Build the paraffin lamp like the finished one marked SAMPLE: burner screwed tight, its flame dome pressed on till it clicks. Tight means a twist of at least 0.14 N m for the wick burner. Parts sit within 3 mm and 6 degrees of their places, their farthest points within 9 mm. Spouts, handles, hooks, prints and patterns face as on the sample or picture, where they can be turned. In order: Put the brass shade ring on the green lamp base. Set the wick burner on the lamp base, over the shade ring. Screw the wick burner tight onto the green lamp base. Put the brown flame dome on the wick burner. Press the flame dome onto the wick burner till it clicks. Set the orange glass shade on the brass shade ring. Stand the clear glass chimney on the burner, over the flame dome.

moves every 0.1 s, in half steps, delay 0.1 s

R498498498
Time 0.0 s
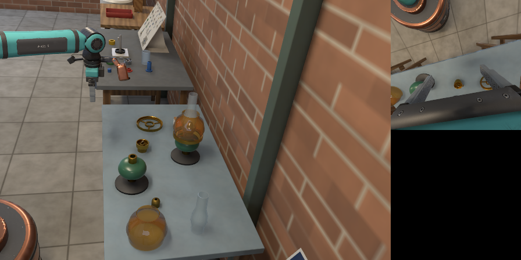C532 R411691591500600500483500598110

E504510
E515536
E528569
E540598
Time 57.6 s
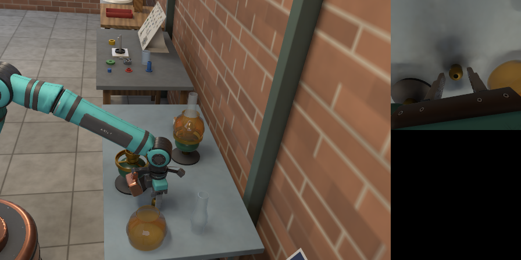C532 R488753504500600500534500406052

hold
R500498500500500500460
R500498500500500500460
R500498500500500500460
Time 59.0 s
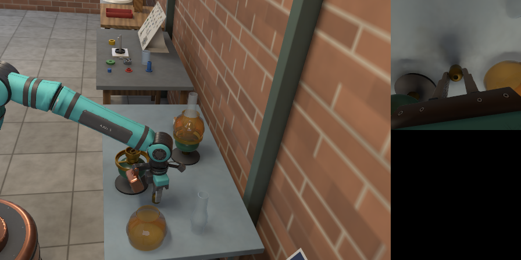C532 R488746504500600500541500409032

R494390520500456500500
R492390525500456500500
R487392532500456500500
R479394537500456500500
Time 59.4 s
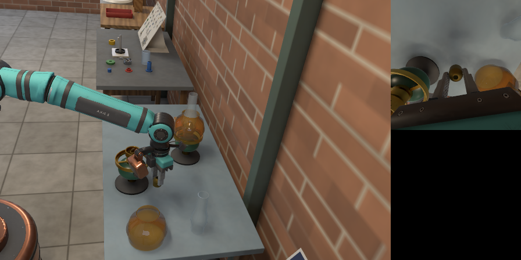C532 R488727507500600500564500423032

R469400542500456500500
R458408549500456500500
R445422557502456499500
R434436560500456500500
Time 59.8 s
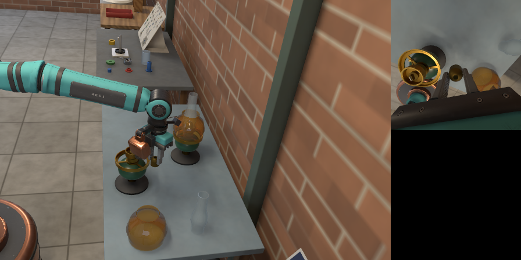C532 R483709515500600500582500443032

R424456564500456500500
R418476564500456500500
R423498559500456500500
R433516546503456501500
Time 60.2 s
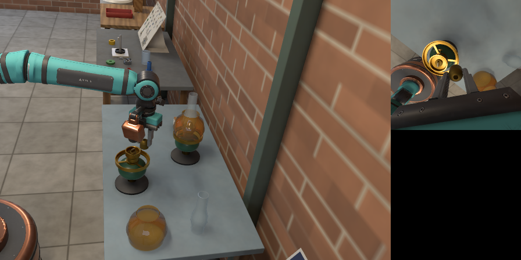C532 R471700526500600499595499468032

R456524530501456502500
R475522517500460502500
R489512507500472500500
hold
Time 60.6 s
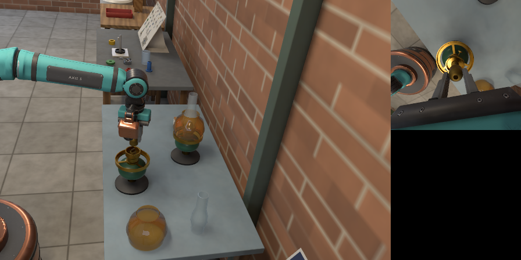C532 R462704532500600500600500494032

hold
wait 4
R498498498
hold
hold
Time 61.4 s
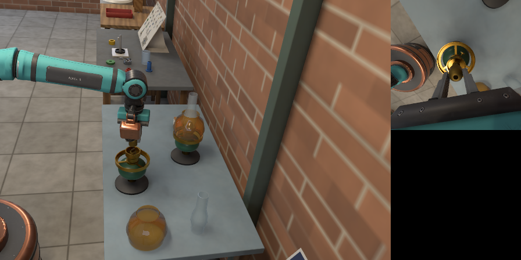C532 R462705533500600500600500500032

hold
R498506500
R500516500
R500530498
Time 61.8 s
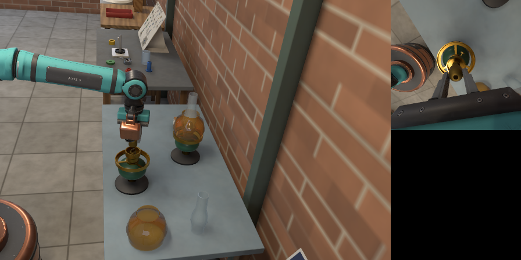C532 R461705532500600500600500500032

R500540498
R498538498
R498530500
R498518500
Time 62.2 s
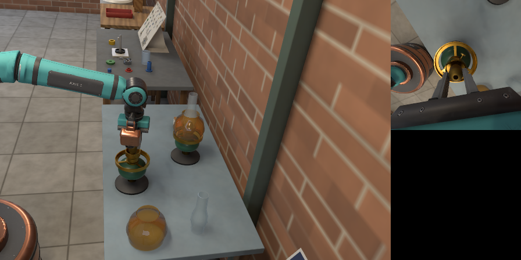C532 R462712532500600500600500500032

R498512500
hold
hold
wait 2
R498500500500500500512
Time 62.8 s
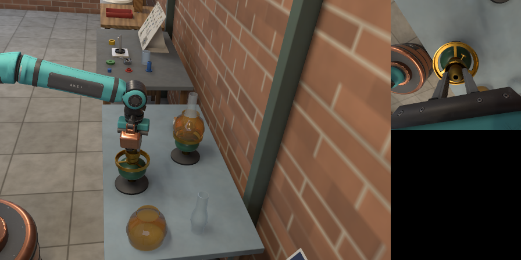C532 R462714532500600500600500500032

hold
hold
hold
R498490500
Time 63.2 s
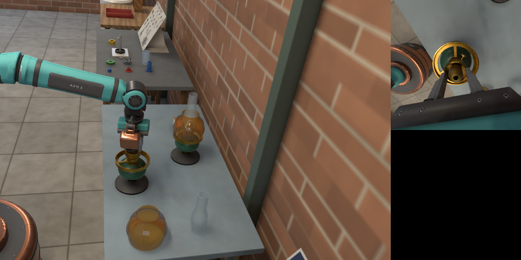C532 R462715532500600500600500500044

R498480500
R498470500
R498464500
R498470500
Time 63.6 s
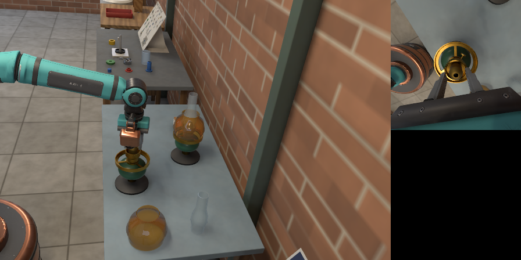C532 R462711532500600500600500500044

hold
R498492500
hold
R498496500500500500460
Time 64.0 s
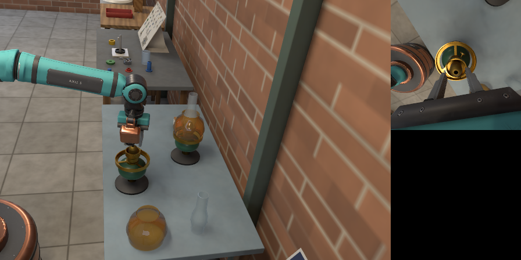C532 R462709532500600500600500500044

R498498500500500500460
R498498500500500500464
hold
hold
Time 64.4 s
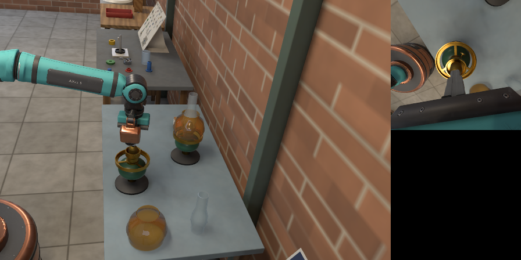C532 R462709532500600500600500500000

hold
R500500498
R500508498
R498514500
R498518500
R498516500
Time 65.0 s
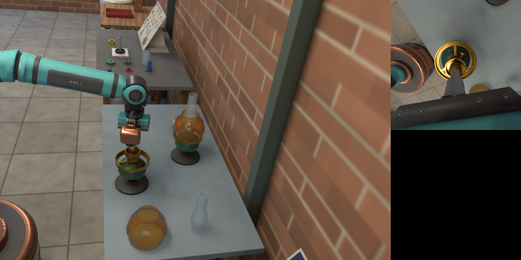C532 R462710532500600500600500500000

R498522500
R498524500
hold
hold
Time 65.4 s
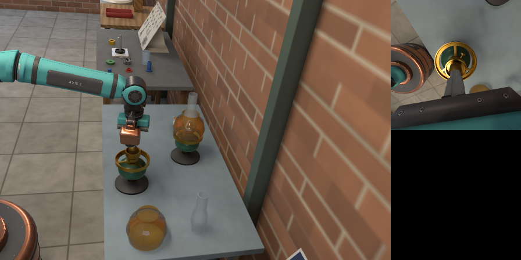C532 R462710532501600500600499500000

R498528500
R498532500
R498536500
R498538500
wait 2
R498524500
R498510500
